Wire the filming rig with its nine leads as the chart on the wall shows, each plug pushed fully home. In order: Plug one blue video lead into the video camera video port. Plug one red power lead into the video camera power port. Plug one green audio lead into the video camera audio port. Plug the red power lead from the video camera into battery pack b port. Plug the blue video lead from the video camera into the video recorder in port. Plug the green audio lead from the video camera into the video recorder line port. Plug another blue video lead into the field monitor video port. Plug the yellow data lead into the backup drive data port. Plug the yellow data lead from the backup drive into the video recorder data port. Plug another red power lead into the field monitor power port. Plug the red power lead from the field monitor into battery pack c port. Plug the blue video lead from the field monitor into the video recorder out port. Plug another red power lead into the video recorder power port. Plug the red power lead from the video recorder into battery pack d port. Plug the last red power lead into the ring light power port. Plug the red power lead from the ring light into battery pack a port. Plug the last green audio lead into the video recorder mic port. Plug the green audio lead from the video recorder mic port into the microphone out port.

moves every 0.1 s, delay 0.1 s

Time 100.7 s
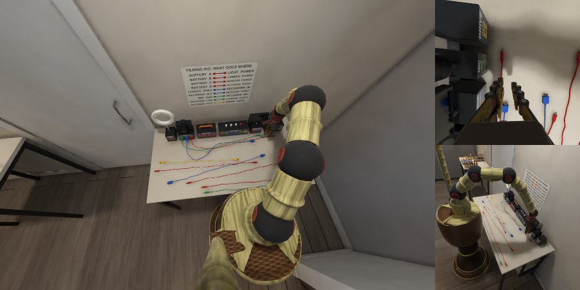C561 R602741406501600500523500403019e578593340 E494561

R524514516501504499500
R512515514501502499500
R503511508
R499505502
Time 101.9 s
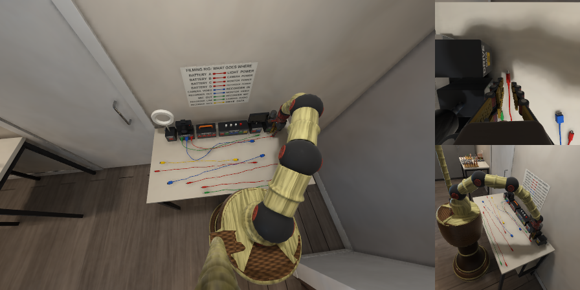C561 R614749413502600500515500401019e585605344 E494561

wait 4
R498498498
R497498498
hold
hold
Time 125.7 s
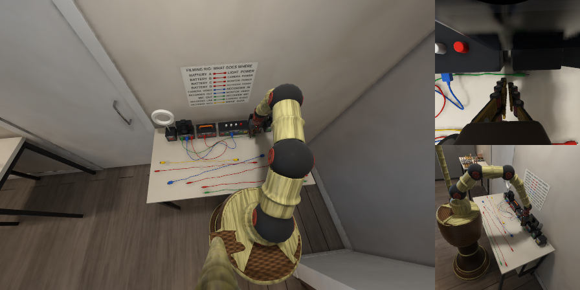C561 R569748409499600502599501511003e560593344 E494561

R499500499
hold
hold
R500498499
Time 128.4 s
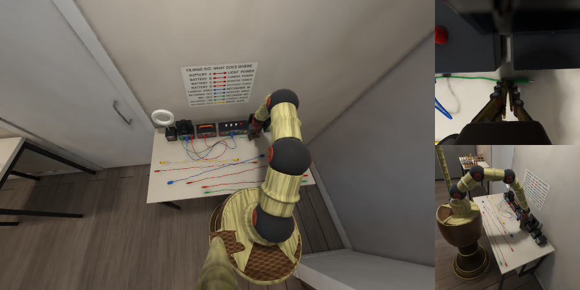C561 R569758406499600503599500511003e562600346 E494561

hold
hold
hold
R500491499
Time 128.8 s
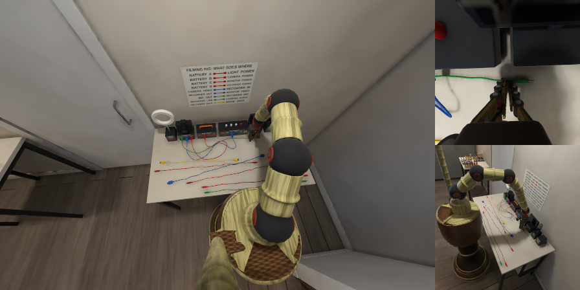C561 R570758405499600503599500511003e562600346 E494561

R500482499500501500500
R500469499500505500500
R500463498500511500516
R501467499500518500500
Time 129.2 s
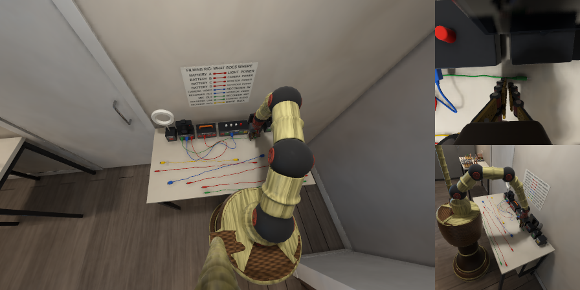C561 R570751404499600503600500508003e561595343 E494561

R502479498500523500500
R502489498499526500500
R502493498499527500500
R501496498500526500500
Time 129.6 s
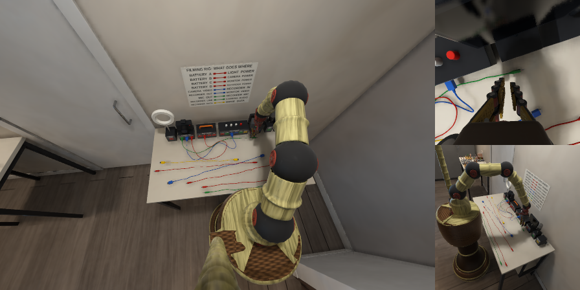C561 R570742405500600503597500477017e561588341 E494561

R501497497500526500500
R502498496500526500500
R502498497500526500500
R502498497500526500500
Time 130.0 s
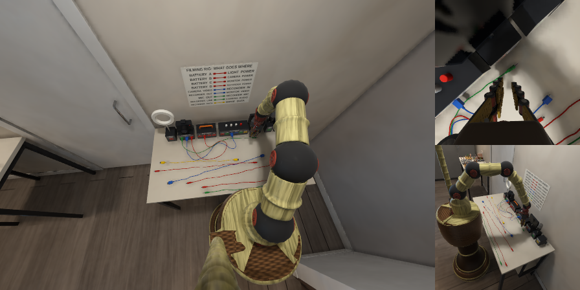C561 R571741404501600502582500442019e561587340 E494561

R501498498500527500500
R501498498500527500500
R501499497500526500500
R502499497500526500500
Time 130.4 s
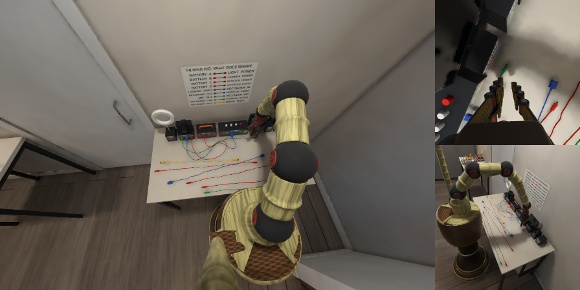C561 R572741403502600501553500415019e561587340 E494561

R502499498500526500500
R503503502500525500500
R504509506500522500500
R505515511500513500500
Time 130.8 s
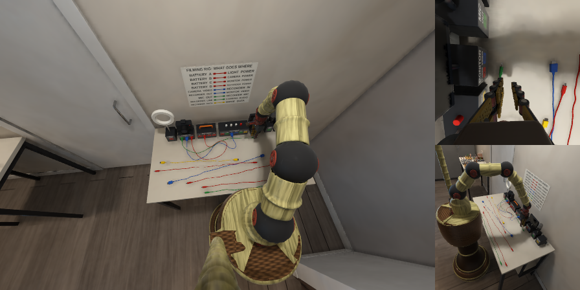C561 R573742403502600500518500402019e561588341 E494561

R505516514501505500500
R503512509
R501505503
R500500499
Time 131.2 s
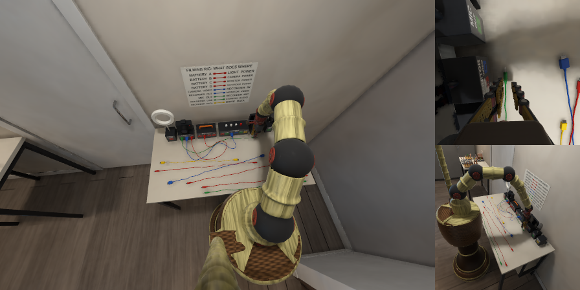C561 R575749408502600500506500400019e563596344 E494561

hold
hold
hold
hold
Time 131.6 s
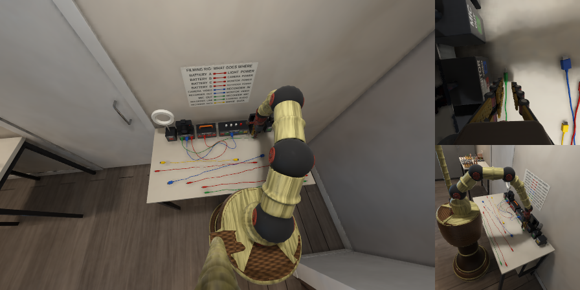C561 R575749408502600501506500400019e563596345 E494561

hold
hold
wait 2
R499503500
R499509501500501500500
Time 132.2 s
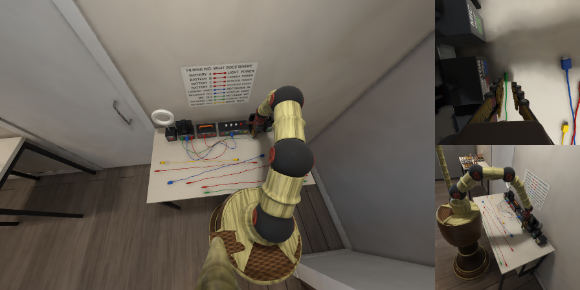C561 R575749408502600500506500400019e563596345 E494561

R499514501500502500500
R500515502500502500500
R500514500
R499510499
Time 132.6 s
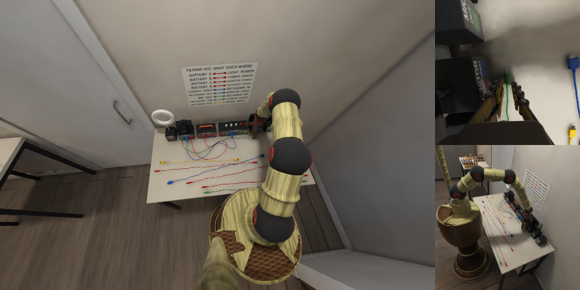C561 R575755409502600500504500400019e563601347 E494561

R499504498
hold
hold
R500500499500500500480
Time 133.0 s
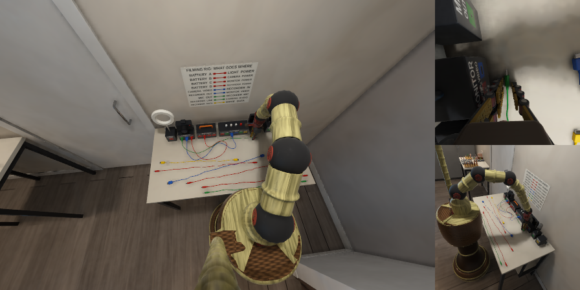C561 R575758409502600500504500400019e563604347 E494561

hold
hold
hold
hold
